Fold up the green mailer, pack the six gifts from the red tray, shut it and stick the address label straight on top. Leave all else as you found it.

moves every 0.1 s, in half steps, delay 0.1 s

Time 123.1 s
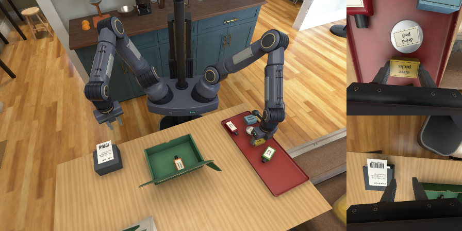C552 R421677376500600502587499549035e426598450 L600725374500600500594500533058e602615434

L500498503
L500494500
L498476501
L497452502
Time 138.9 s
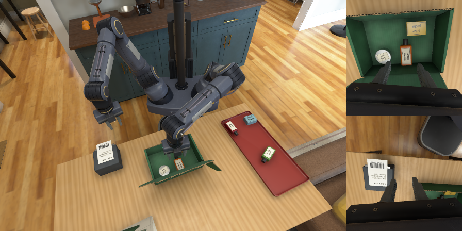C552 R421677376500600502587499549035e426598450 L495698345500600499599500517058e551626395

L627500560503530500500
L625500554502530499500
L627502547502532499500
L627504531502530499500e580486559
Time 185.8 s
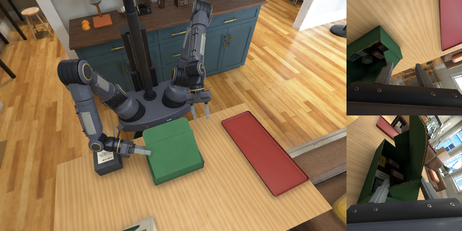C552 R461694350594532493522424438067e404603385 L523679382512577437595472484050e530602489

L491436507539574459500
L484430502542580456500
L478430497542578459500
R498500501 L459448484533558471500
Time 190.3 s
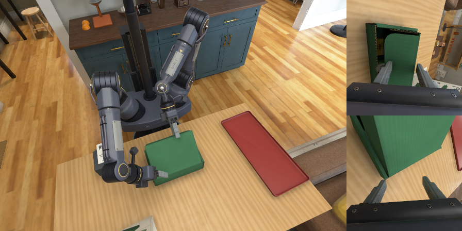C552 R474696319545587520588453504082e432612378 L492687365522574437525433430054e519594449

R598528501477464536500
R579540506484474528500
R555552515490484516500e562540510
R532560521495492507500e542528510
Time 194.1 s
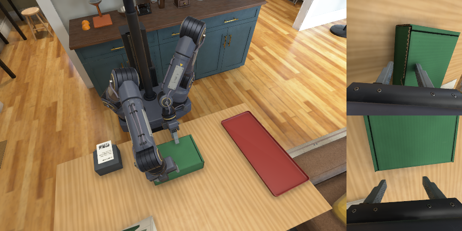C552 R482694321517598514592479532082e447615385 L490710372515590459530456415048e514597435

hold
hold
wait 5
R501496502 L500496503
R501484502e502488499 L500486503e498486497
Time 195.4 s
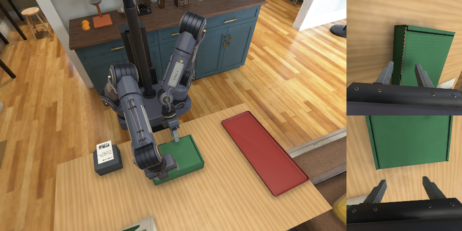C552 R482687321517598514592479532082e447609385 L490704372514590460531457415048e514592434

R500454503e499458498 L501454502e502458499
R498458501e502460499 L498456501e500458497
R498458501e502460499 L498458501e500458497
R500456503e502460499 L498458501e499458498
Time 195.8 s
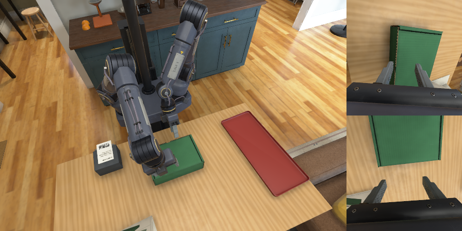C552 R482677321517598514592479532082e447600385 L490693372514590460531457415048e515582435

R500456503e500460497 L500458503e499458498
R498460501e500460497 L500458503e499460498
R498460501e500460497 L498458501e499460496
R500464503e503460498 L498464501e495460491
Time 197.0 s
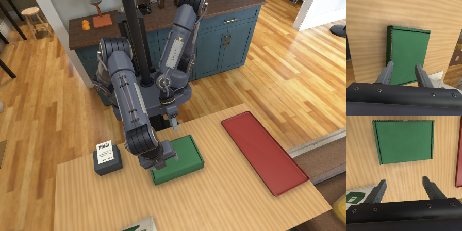C552 R482664321517598514592479532082e448585385 L490681372514590460531457415048e514567434

B480512467
B471519452
B467521446
B469519449
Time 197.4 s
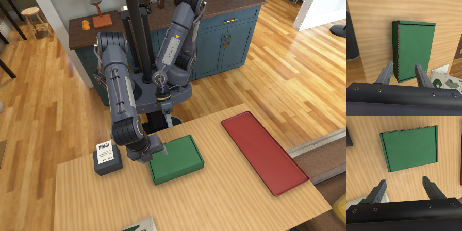C552 R470664330519598512595479522082e443584394 L483681379510590458521457412048e514567437

B478514463
B488507481
hold
hold
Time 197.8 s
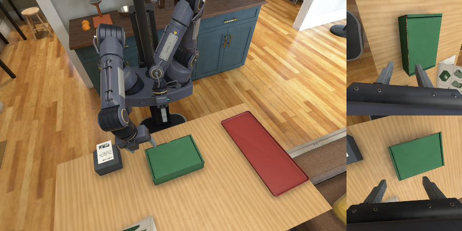C552 R461664338520598510597479513082e439585406 L479681386506590457513457411048e514567441

hold
hold
R480508516490488503460 L515502490505482503483
R457520526478474507460 L532506469511460507500
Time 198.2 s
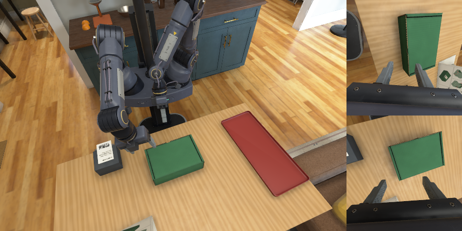C552 R460664338519598510597479514082e439585406 L478681386506591458515457411048e514567442

R437528540466462509460 L548510454516440510500
R423534548458452511464 L558512444518426513500
R416538552453448515500 L562512440520420515500
R417538550454448516500 L561512441521420514500
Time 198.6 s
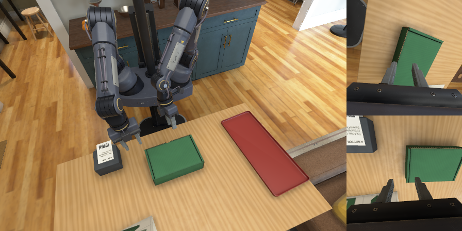C552 R446672346513598488588494547042e432574418 L489683375514596475558471424031e515570434

R419538552454448516500 L559512440521418514500
R422536552456450515500 L557512439521420514500
R429532549459454512500 L550510447517430512500
R438528544465458510500 L544508452516438510500
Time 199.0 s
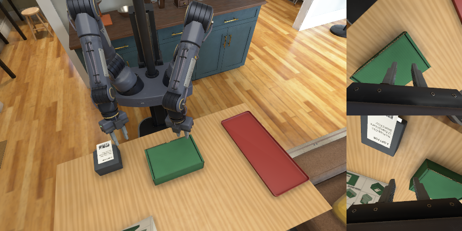C552 R429680357512591460564523573040e415567429 L502686362512599499594489467031e518578421

R444524539468464511500 L538506457513444510500
R448522534470466511500 L537506460513446510500
R451520534470468511500e425516493 L536506461513448510500
R451520534469468509500e446518487 L531506462512452508500
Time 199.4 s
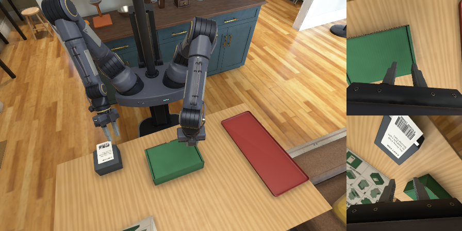C552 R417685364519581444540546580040e393568430 L510688352502599513600497508031e521587411

R446524541466462509500e450524473 L526504472509464505500
R439528546463456512500e447536453 L516502482505476503500
R436530551460452511500e439552433 L508500491502486503500
R432532556456450512500e422574421
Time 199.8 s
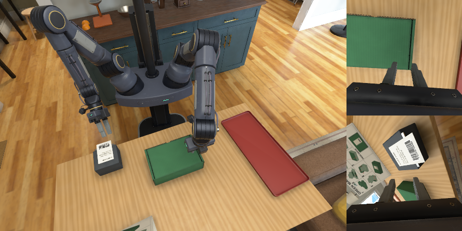C552 R407690372529569433517565574040e382573425 L515689347494598519595500530031e524594405

R439532551460454511500e415584435
R452532539466462509500e421580453
R473534511477472506500
R493538482488484504500
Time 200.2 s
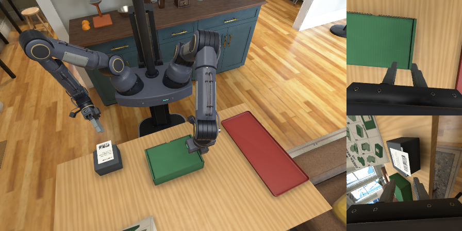C552 R393698382549550429487585551040e365589412 L515689346493598519594501533031e524595405

R508534468494494502500
R510526471
R506514482
hold
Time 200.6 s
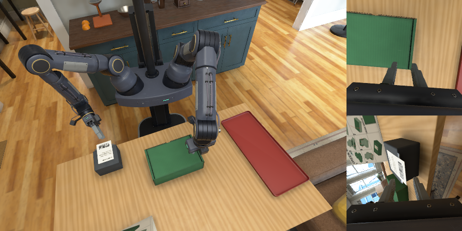C552 R394705376553548430484587547040e361599404 L515689346493598519595501533031e524595405

hold
R506500488
R510502471
R512500467
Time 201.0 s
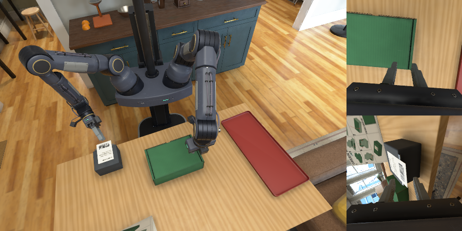C552 R395705374552548429484587547040e362600403 L515689346493598519595501533031e524594405

R512500470
R506498482
hold
R501498502
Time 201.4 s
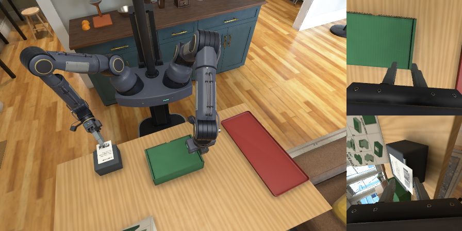C552 R397705368552548430484587547040e365599401 L515689346493598519595501533031e524595405

R502500503500500500460
hold
R500498503
hold
hold
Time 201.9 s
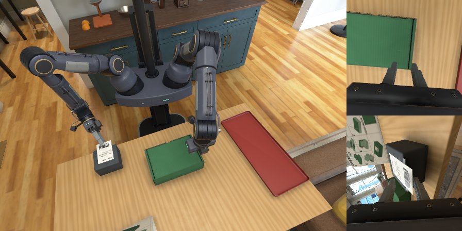C552 R397705368552548430484587547040e365599401 L515689346493598519595501533031e524595405

hold
hold
hold
hold
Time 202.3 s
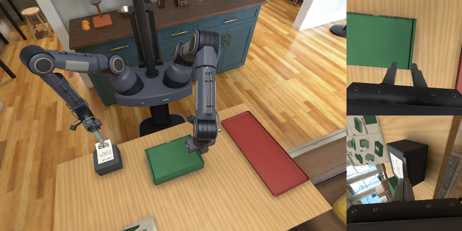C552 R396705369552548430484587547000e364599402 L515689346493598519595501533031e524595405

hold
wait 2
R505494493
R504482492
R505466491
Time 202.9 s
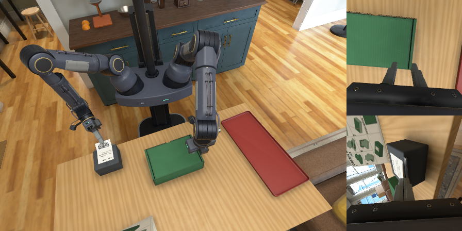C552 R396704369552548430484587547000e365598402 L515689346493598519595501533031e524595404

R505456496
R501438504
R503428510
R525436508
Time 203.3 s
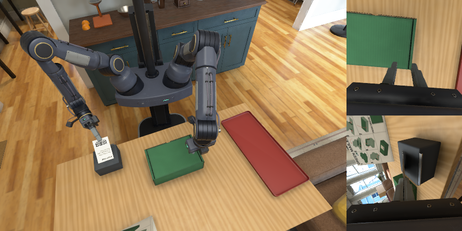C552 R397693368552548430484587547000e368588409 L515689346493598519595501533031e524595405

R554452503
R589470493
R615486487
R628492485
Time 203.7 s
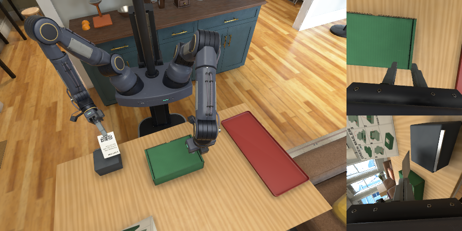C552 R411684367552548430484587547000e375579419 L515689346493598519595501533031e524595405

R627492486e566500455
R630492486
R630492486
R624494485
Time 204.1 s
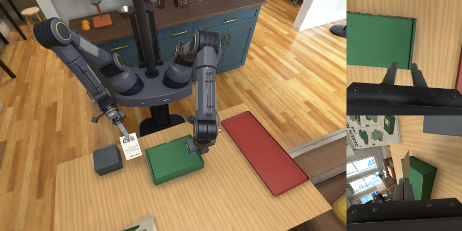C552 R439683363552548430484587547000e388578410 L515689346493598519595501533031e524595405

R624492485
R626492484
R621492485500502500500
R602494487
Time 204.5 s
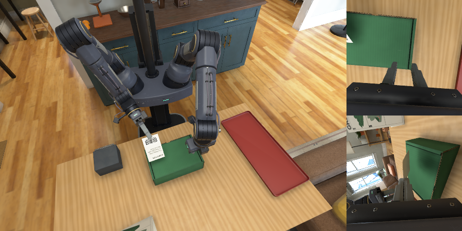C552 R466682360552548430483587547000e409579405 L515689346493598519595501533031e524594405

R578496492 L494500499
R540504496 L469502487
R510510500 L442504472
R497516500 L429506465
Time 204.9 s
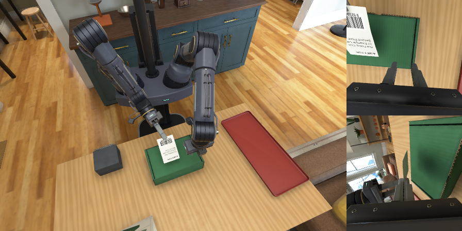C552 R480682358552549429484586547000e423580406 L511689344493598519595501533031e523595404

R496516501 L429506465
R497516502 L429506465
R500516503 L431504465
R500512503 L444504471
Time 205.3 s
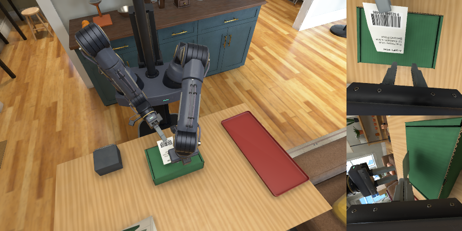C552 R480686358552548429484587547000e425583403 L496691336493598519595501533031e514603397

R500510503 L458502480
L477500490
hold
hold
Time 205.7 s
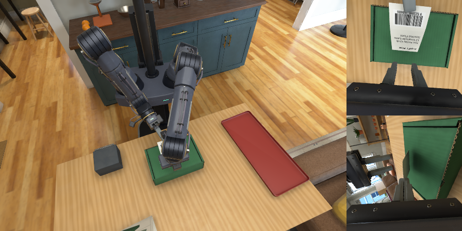C552 R480688358552548429484587547000e426584401 L488691332493598519594500533031e508609394

hold
R500510503 L499508508
R500522503 L497518515
R500534500 L495524519
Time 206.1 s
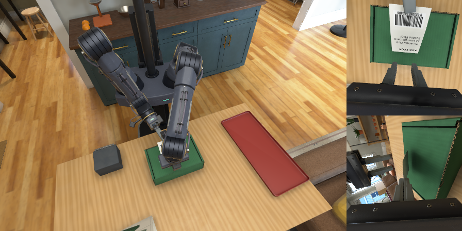C552 R480689358552548429484587547000e427585400 L488693333493598519595501533031e508608394

R500540500 L494524518
R498540501 L494526518
R500532503e510534474 L494526518
R500528503 L495524519
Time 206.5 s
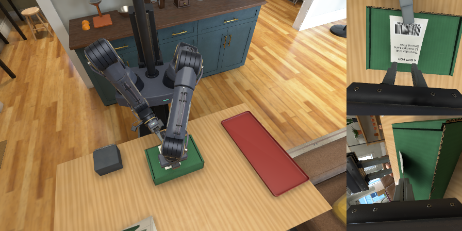C552 R480697358552548429484587547000e431592395 L487698336493598519595501533031e508607394

R500522503 L497520515
R501518502 L499516511
R501512502 L499514508
R500506500 L498514504
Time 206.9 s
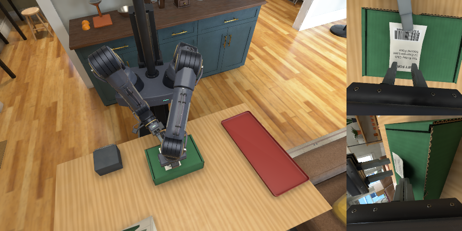C552 R480702358552548429484587547000e433598391 L486703339493598519595501533031e508607395

L498516504
L500518503
L500518503
L500510500
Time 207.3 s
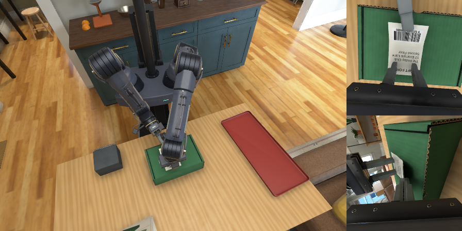C552 R480703358552548429484587547000e433599390 L486706339493598519595501533031e507609394

R500500503
hold
hold
R500496503500500500516
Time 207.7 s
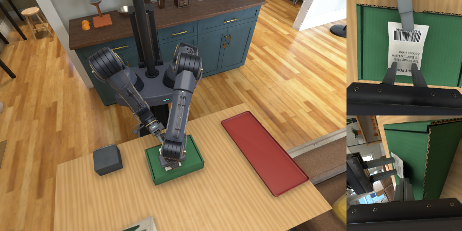C552 R480703358552548429484587547000e433599390 L486707339493598519594500533031e507610393

hold
R500496503
R500494503
hold
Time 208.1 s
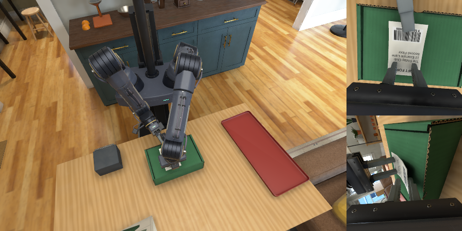C552 R480703358552548429484587547016e433598390 L486707339493598519594500533031e507610393

R498496504
R494496518
R487494528500502500500
R477490519500510500500
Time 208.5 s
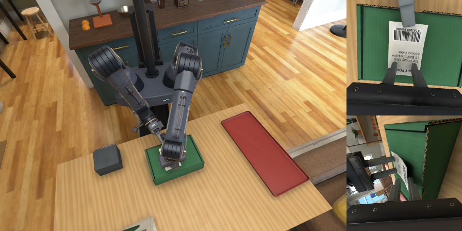C552 R479702360552548429484587547016e433598391 L486707339493598519594500533031e507610393

R462482500500522500500
R441472471500538500500
R428466448500550500534
R441470458500540500500e482474517 L498496501
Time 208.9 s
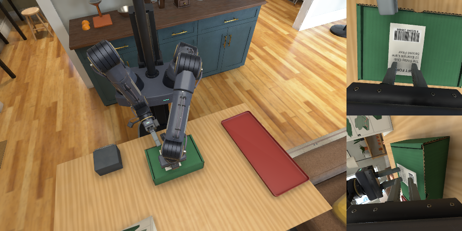C552 R469697358536548420494586550016e432594394 L486707339493598519594500533031e507610393

R458476472500526500500 L498486504
R457476478498522501500 L495480517
R451472477498526501500 L489480532
R448470477500528500500 L487488541
